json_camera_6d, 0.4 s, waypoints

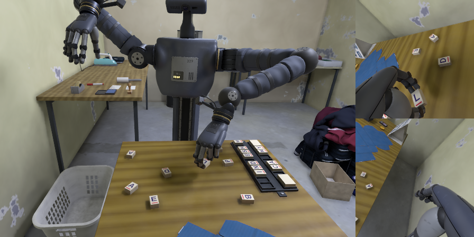R -287 -199 728, -3 93 38, -14 37 -92, 96, tips 15 -12 123, 21 106 124, 4 106 125, -13 107 122, -28 104 102. L 88 140 735, -3 93 37, 60 -28 75, 31, tips 15 -22 124, 23 -69 125, 7 -68 125, -9 -40 62, -21 -39 56. Base. Camera 465, 3 -93 -38
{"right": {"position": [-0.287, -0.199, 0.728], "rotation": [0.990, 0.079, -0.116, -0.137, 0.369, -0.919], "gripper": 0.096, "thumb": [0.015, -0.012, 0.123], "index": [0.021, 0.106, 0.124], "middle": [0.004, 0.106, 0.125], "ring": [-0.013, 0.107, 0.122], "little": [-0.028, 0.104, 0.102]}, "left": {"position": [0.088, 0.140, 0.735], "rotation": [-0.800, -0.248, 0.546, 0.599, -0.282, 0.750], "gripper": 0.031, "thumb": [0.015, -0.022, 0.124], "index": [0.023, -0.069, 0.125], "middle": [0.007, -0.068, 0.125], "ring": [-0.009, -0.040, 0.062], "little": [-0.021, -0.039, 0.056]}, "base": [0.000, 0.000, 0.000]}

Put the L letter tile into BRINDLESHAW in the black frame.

{"right": {"position": [-0.287, -0.199, 0.727], "rotation": [0.990, 0.080, -0.116, -0.137, 0.368, -0.919], "gripper": 0.096, "thumb": [0.015, -0.012, 0.123], "index": [0.021, 0.106, 0.124], "middle": [0.004, 0.106, 0.125], "ring": [-0.013, 0.107, 0.122], "little": [-0.028, 0.104, 0.102]}, "left": {"position": [0.151, 0.128, 0.762], "rotation": [-0.598, -0.322, 0.734, 0.801, -0.204, 0.563], "gripper": 0.017, "thumb": [0.016, -0.029, 0.123], "index": [0.023, -0.066, 0.124], "middle": [0.006, -0.063, 0.124], "ring": [-0.010, -0.041, 0.058], "little": [-0.020, -0.040, 0.053]}, "base": [0.000, 0.000, 0.000]}
